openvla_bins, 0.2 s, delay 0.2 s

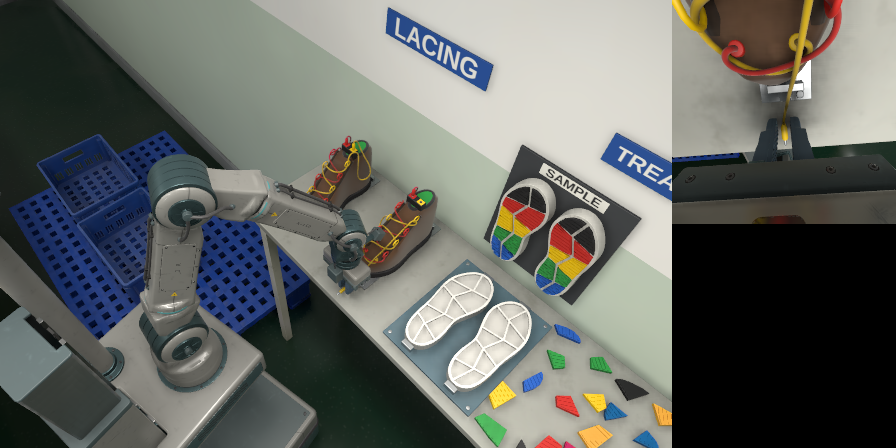R 24 149 1171, 1 60 80, 66 60 -46, 15. Camera 1034, 0 -61 -79

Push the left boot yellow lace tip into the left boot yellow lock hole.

128 128 128 128 128 128 34
